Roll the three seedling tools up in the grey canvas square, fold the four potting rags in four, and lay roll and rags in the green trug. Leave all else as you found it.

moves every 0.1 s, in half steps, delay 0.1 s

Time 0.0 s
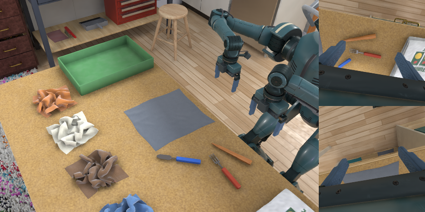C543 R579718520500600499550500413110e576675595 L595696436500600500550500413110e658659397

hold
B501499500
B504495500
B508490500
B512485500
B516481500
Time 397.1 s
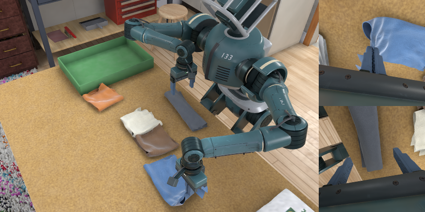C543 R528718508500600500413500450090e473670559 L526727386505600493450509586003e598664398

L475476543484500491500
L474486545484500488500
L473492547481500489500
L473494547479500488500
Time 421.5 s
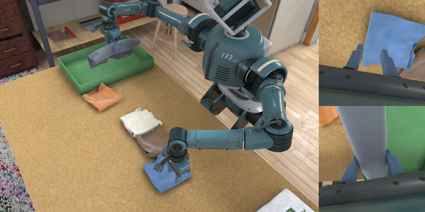C543 R441708576500600500436500577054e492676626 L514736406498600503450497587040e590669399

R455520531500514500500
R459518529500514502500
R475510517
R492502506
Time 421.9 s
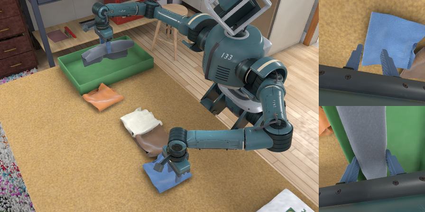C543 R432712582500600499443501582054e491676625 L514736406498600503450497587040e590669399

R500500500
hold
hold
hold
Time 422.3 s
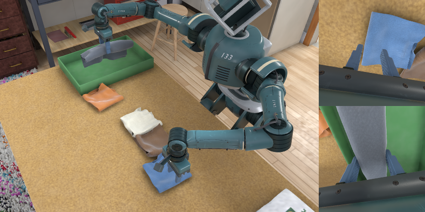C543 R432712582500600500443500582054e491676625 L514736406498600503450497587040e590669399

hold
hold
hold
hold
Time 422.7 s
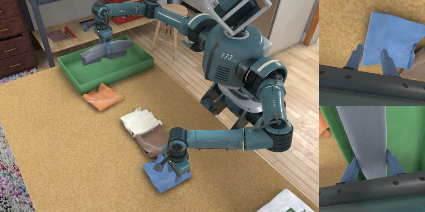C543 R432712582500600500443500582054e491676625 L514736406498600503450497587040e590669399

hold
hold
hold
hold
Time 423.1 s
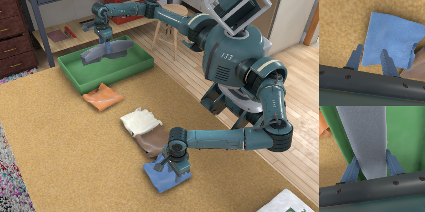C543 R432712582500600500443500582054e491676625 L514736406498600503450497587040e590669399

hold
hold
hold
hold
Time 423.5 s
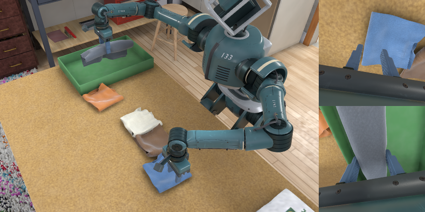C543 R432712582500600500443500582054e491676625 L514736406498600503450497587040e590669399

hold
hold
hold
hold
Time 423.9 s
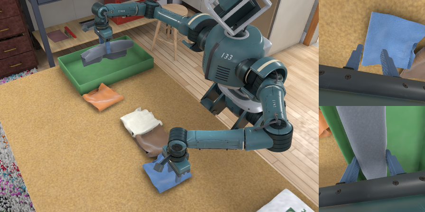C543 R432712582500600500443500582054e491676625 L514736406498600503450497587040e590669399

R498526500
R498550502
R498556508
R496548510500502500500
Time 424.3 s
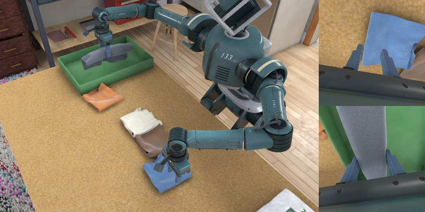C543 R432721582500600500443500582054e492678626 L514736406498600503450497587040e590669399

R494540510
R490532514
R487528518
R485526522
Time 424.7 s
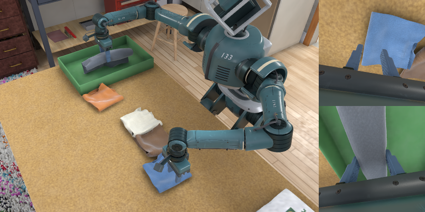C543 R430729585500600500444500583054e492680627 L514736406498600503450497587040e590669399

R481526527
R477526533
R477528535
R475528537
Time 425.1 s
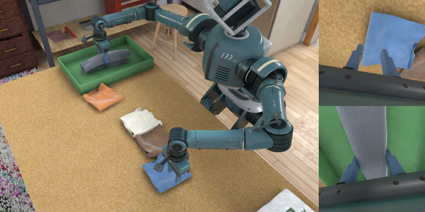C543 R425735592500600500444500583054e492681627 L514736406498600503450497587040e590669399

R475526537
R475526537
R475522535
R477520531
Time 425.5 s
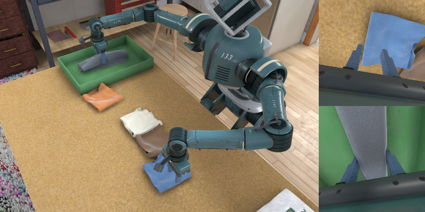C543 R420740600500600500444500583054e491682625 L514736406498600503450497587040e590669399

R483516526
R485512522
R487510520
R490510516
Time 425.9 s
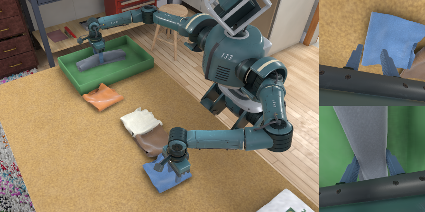C543 R416744605500600500444500583054e489683623 L514736406498600503450497587040e590669399

R492506512
R494504508
hold
hold
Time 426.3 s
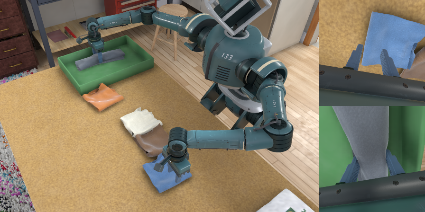C543 R415744607500600500444500583054e488684622 L514736406498600503450497587040e590669399

hold
R500500502500500500522
R500498502
R500496502
hold
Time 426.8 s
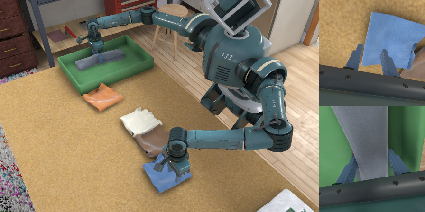C543 R415744607500600500444500583069e489684622 L514736406498600503450497587040e590669399

hold
R500498500
hold
hold
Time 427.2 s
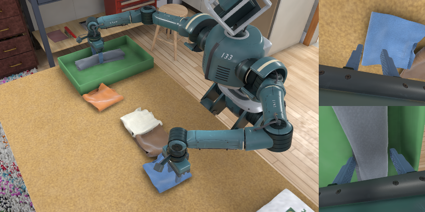C543 R415744607500600500444500583076e489683622 L514736406498600503450497587040e590669399

hold
R500474498
R500446496
R500432496
R502434498
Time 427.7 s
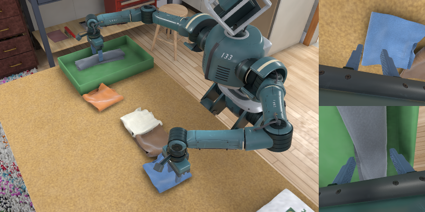C543 R415736607500600500444500583076e489681623 L514736406498600503450497587040e590669399

R502436498e498476498 Le502500500
R500440498
R500462498
R500488500
